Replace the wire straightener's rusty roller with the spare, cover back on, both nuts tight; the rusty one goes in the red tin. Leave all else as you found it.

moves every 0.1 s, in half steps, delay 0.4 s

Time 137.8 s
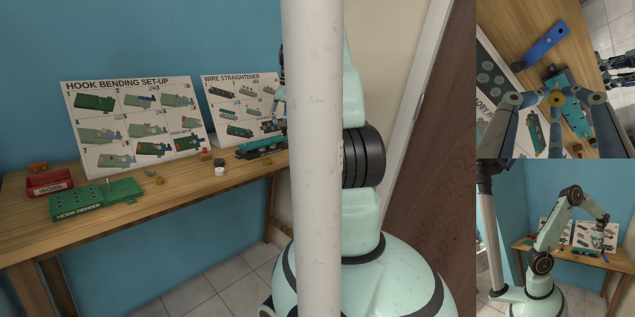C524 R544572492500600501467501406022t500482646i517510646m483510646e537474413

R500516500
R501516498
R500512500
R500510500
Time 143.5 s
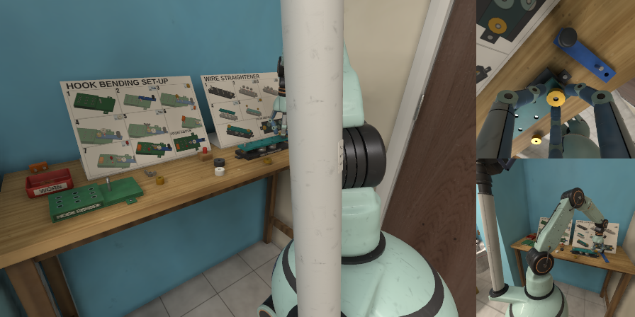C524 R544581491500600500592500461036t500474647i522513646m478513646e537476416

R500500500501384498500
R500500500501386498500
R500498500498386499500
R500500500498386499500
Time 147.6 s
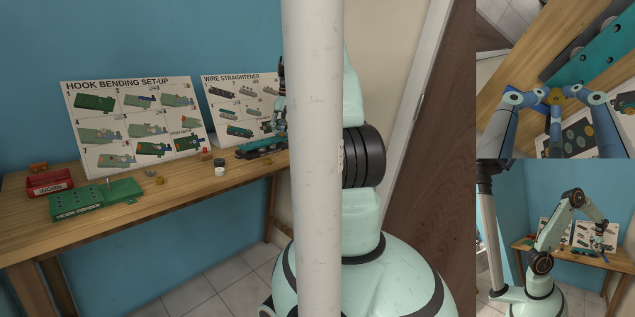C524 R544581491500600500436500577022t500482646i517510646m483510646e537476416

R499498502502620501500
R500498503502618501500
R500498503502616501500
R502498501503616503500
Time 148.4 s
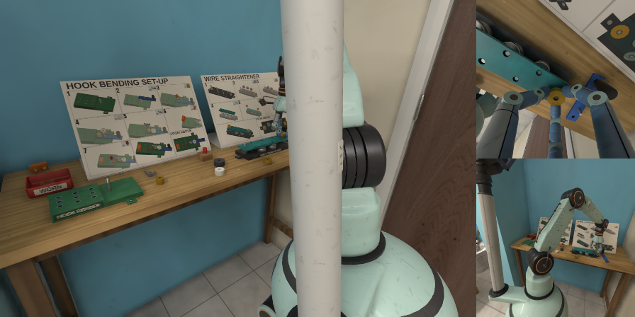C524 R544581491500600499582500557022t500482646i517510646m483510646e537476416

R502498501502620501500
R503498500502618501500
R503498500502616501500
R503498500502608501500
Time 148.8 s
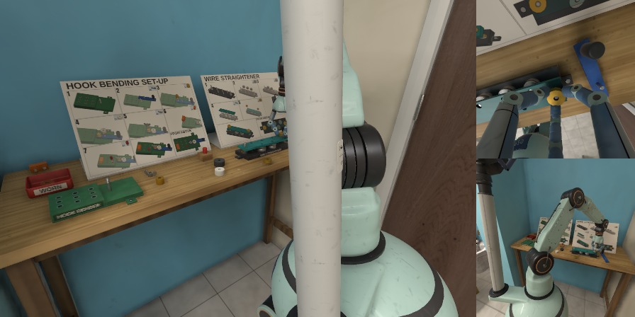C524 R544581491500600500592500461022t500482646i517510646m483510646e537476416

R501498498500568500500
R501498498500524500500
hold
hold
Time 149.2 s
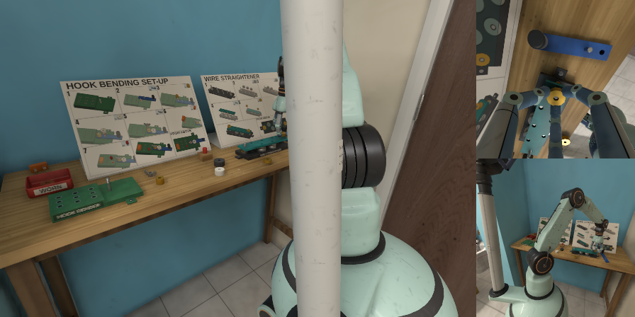C524 R544581492500600500528500404022t500482646i517510646m483510646e537476416

Rt500508496i490494495m510495495
R501498498500494500500t500501500i499500500m501500500
R501498498500478500500t500498500i502501500m498501500
R501500498498458499500t500496500i503502500m497502500
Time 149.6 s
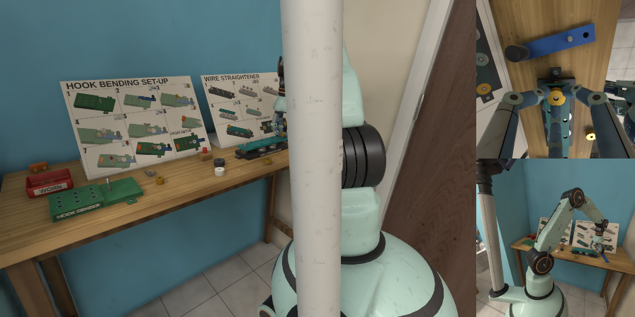C524 R544581492500600500508500400022t500482646i517510646m483510646e537476416

R500500500498426499500t500494500i505502500m496503500
R500500500498398499500t500495499i504502500m496503500
R500500500498386499500t500497500m498501500
R500500500500386497500
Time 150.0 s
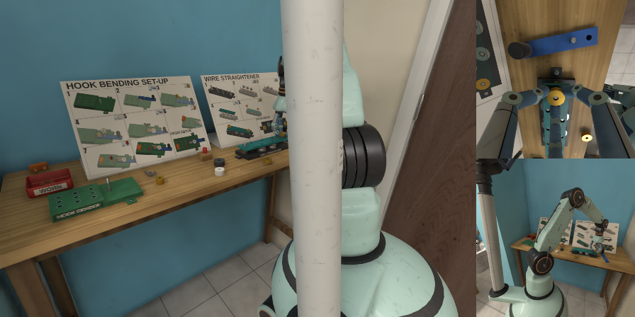C524 R544581491500600500524500403028t500478647i519511646m480511646e537476416

R500500500501386498500
R500500500498384499500
R500500500498384499500
R500500500498384499500
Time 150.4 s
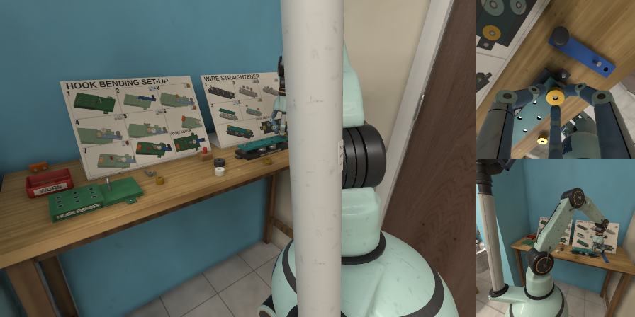C524 R544581491500600500587500451037t500473647i523513646m477513646e537476416

R500500500498386499500
R500500500498386499500
R500500500500386500500
R500500500501384498500
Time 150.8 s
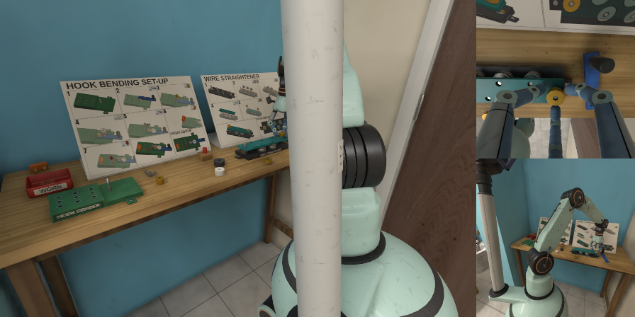C524 R544581491500600500593500536037t500473647i523513646m477513646e537476416

R502500501500384497500
R500500500498386499500
R500500500498384499500
R500500500500384497500
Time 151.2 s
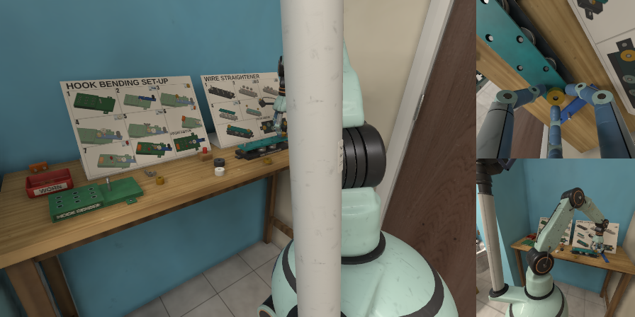C524 R544581491500600500532500595037t500473647i523513646m477513646e537476416

R500500500500384497500
R500500500500384497500
R500500500498386499500
R500500500498384499500
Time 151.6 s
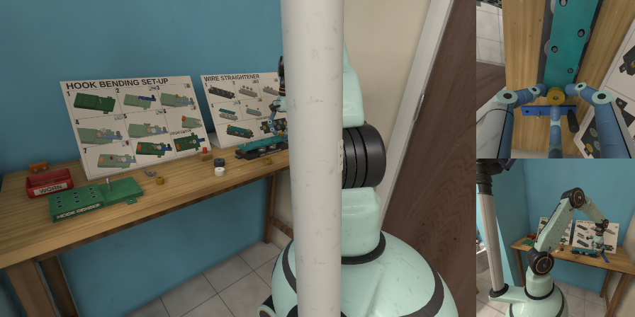C524 R544581491500600500458500591037t500473647i523513646m477513646e537476416

R500500500500386497500
R500500500500384497500
R500500500500382497500
R500500500498384499500
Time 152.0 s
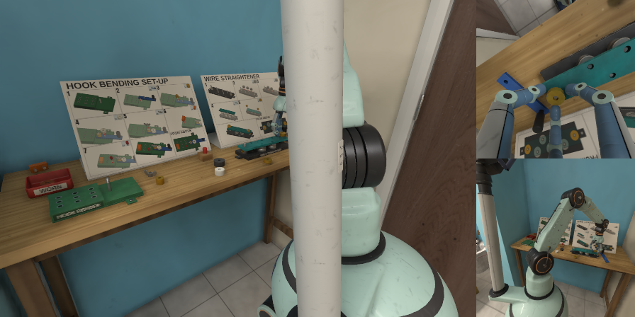C524 R544581491500600500401500515037t500473647i523513646m477513646e537476416

R500500500498386499500
R500500500501394498500
R500500500501434498500
R500500500500476500500
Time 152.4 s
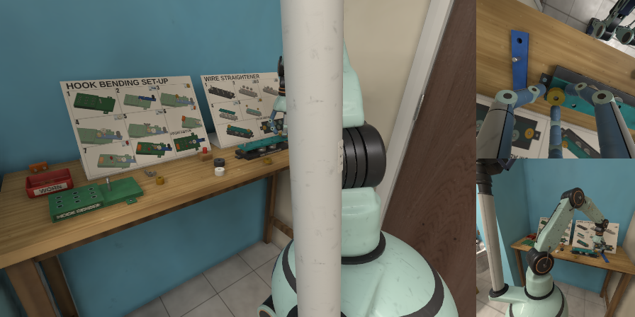C524 R544581491500600500426500433037t500473647i523513646m477513646e537476416

hold
R500500500500500500500
Rt500505500i496498500m504498500
hold
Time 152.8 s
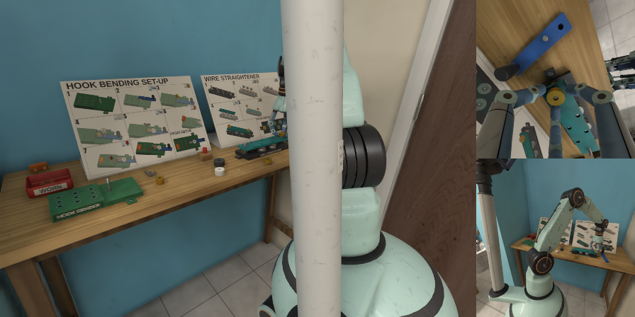C524 R544581492500600500468500405037t500473647i523513646m477513646e537476416

R500500500500502500500t500505500i496498500m504498500
R500500500500504500500t500505500i496498500m504498500
R500500500500504500500t500505500i496498500m504498500
R500500500500508500500t500500499i501500500m501499500
R500500500500520500500t500506497i493495497m507496497
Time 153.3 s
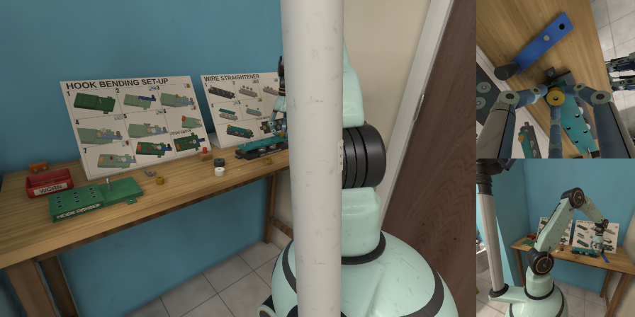C524 R544581492500600500468500405029t500478647i520512646m480511646e537476416

R500500500500558500500t500513494i485491492m515491492
R500500500500596503500t500512495m514491492
R500500500500614503500t500512495i484493492m514490492
R500500500502616501500t500513494i482492491m515489491
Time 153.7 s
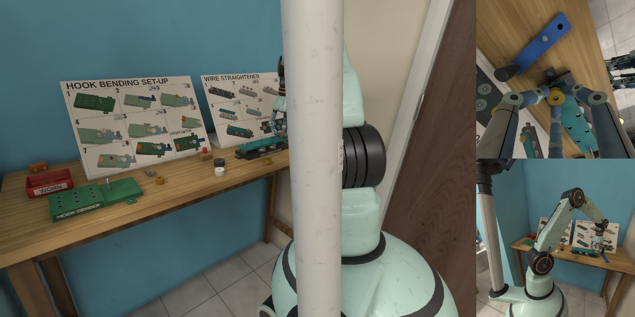C524 R544581492500600500465500406026t500480647i519511647m482511647e537476416

R500500500502616501500t500515493i481491490m517488490
R500500500500618503500i480490489m518487489
R500500500500618503500
R499500502500618503500
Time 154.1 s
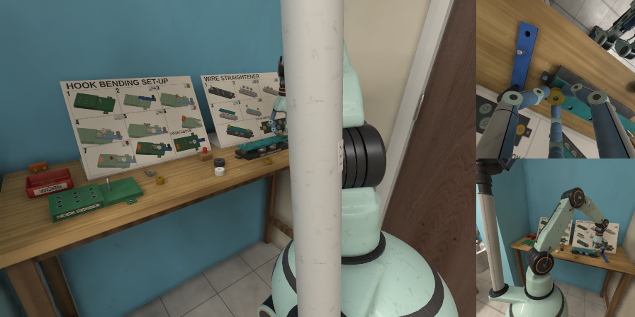C524 R544581491500600500411500454023t500481646i518510646m483511646e537476416

R500500503500618503500
R502500501502618501500
R502500501502616501500
R502500501500616503500
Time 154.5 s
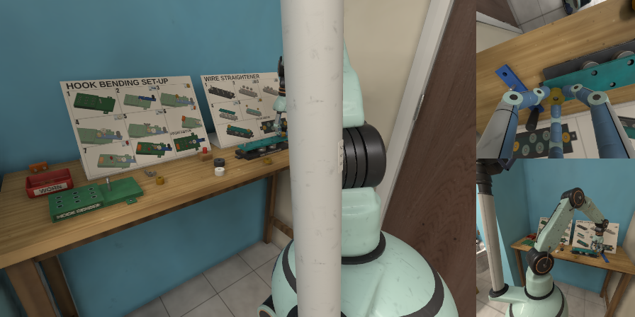C524 R544581491500600500409500541023t500481646i518510646m483510646e537476416

R502500501500618503500
R502500501502618501500
R502500501502620501500
R502500501502618501500i480491489m517487489
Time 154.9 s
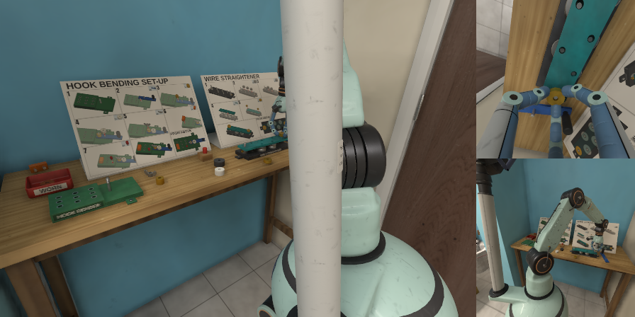C524 R544581491500600500464500593023t500481646i518509646m483510646e537476416

R502500501502618501500
R500500500502618501500
R501500498502616501500
R501500498502618501500
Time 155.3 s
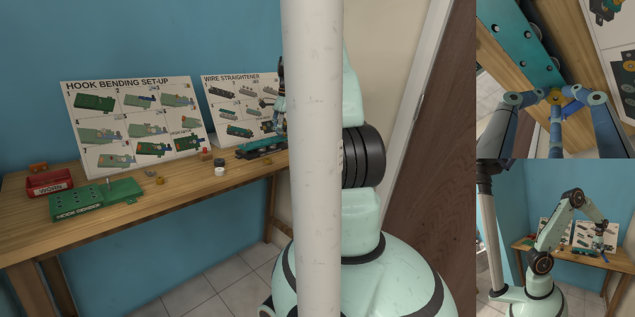C524 R544581491500600500559500580023t500481646i517509646m483510646e537476416

R501500498502618501500
R500500500502618501500
R500500500500618503500
R500500500500620503500
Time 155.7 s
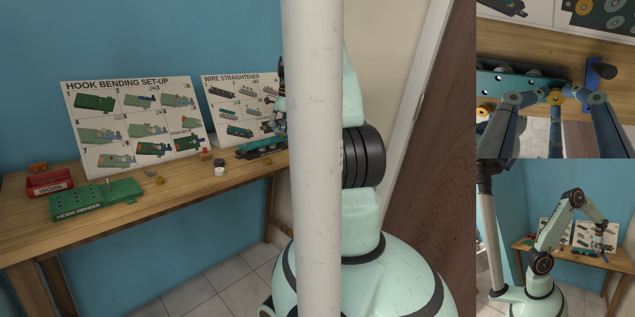C524 R544581492500600500600500505023t500481646i517510646m483510646e537476416

R500500500500618500500
R500500500500610500500
R500500500502568501500
hold
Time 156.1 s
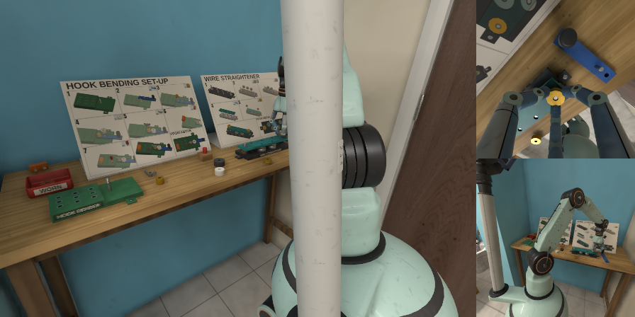C524 R544581492499600500566500425023t500481646i517510646m483510646e537476416

Rt500513494i483492491m515488491
Rt500510495i486494493m512490493
Rt500508497i489496495m509492495
Rt500503499i496498499m504497499
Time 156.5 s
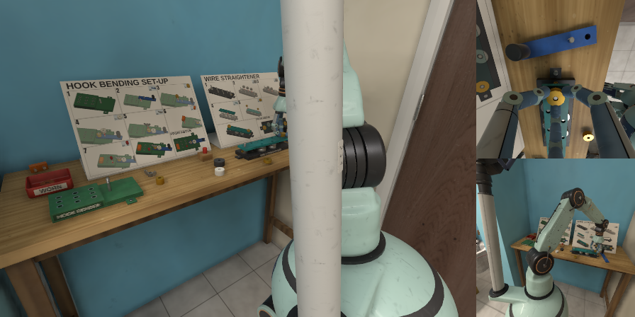C524 R544581492500600500508500400023t500481646i517510646m483510646e537476416

R500500500498496499500t500499500i501500500m500501500
R500500500498480499500t500497500i503501500m498502500
R500500500500458500500t500495500i504502500m496502500
R500500500500426500500t500494500i505502500m496503500
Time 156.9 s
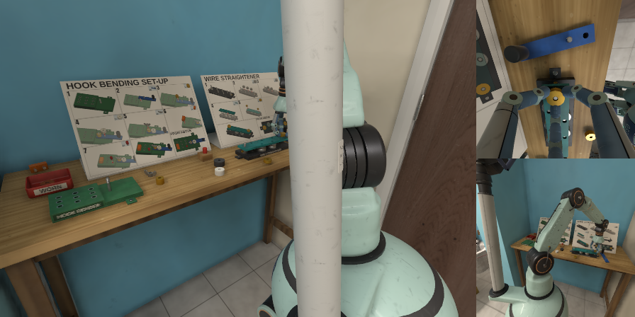C524 R544581492500600500508500400024t500481646i517511646m482510646e537476416

R500500500500398497500t500496500i503501500m497502500
R500500500500386497500m499501500
R500500500498386499500
R500500500498384499500
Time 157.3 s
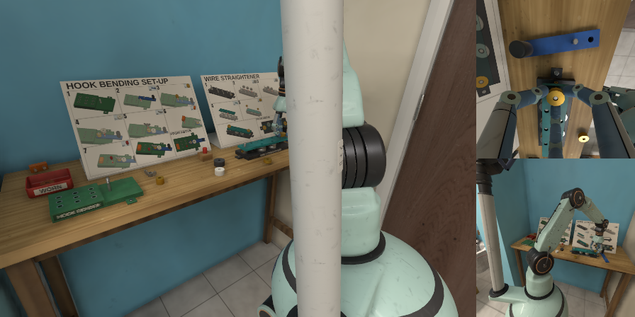C524 R544581492500600500531500405031t500476647i520512646m479512647e537476416

R500500500498386499500
R500500500498384499500
R500500500500384500500
R500500500500384500500
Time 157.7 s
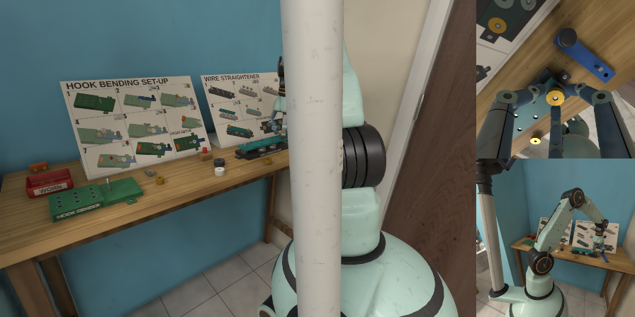C524 R544581492500600500587500451036t500474647i523513646m477513647e537476416

R500500500500384497500
R500500500500384497500
R500500500498384499500
R500500500498384499500
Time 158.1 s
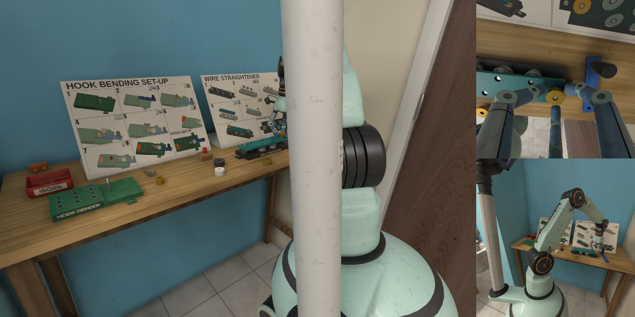C524 R544581492500600500589500545036t500474647i523513646m477513647e537476416

R500500500500386497500
R500500500500384497500
R500500500498386499500
R500500500498386499500
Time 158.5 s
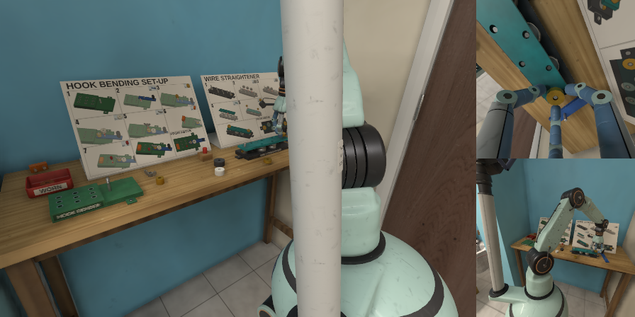C524 R544581492500600500531500595036t500474647i523513646m477513647e537476416

R500500500500384497500
R500500500500384497500
R500500500498384499500
R500500500498384499500
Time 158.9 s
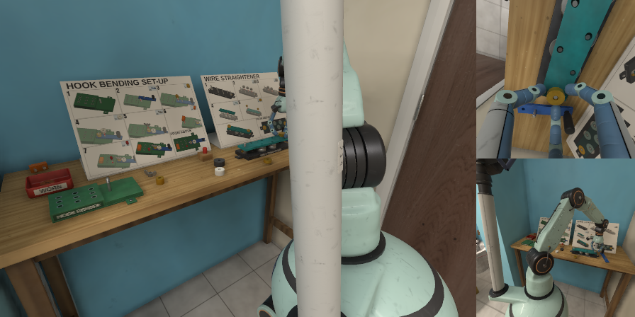C524 R544581492500600500439500579036t500474647i523513646m477513647e537476416

R500500500500386497500
R500500500500386497500
R500500500500384497500
R500500500498386499500
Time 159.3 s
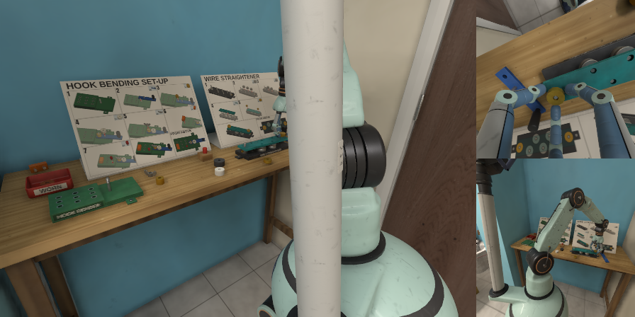C524 R544581491500600500401500514036t500474647i523513646m477513647e537476416

R500500500498394499500
R500500500500432500500
R500500500500478500500
R500500500500496500500
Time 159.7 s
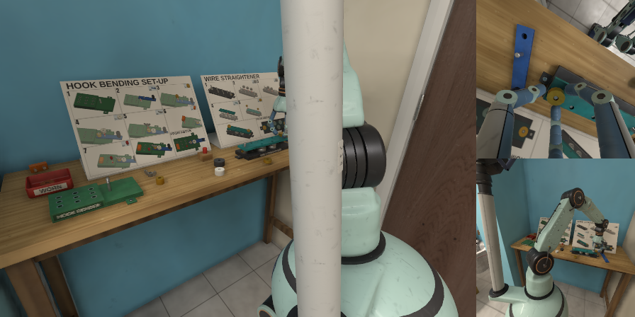C524 R544581492500600500433500426036t500474647i523513646m477513647e537476416

hold
hold
Rt500505500i496498500m504497500
R500500500500502500500
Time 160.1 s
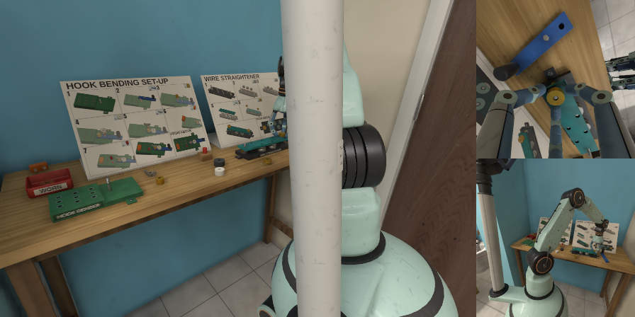C524 R544581492500600500468500405036t500474647i523513646m477513647e537476416

R500500500500504500500t500505500i496498500m504497500
R500500500500506500500t500505500i496498500m505498500
R500500500500508500500t500503500i496498500m505498500
R500500500500518500500t500501499i499500499m502499499
R501500498502558501500t500507497i491495496m508495496
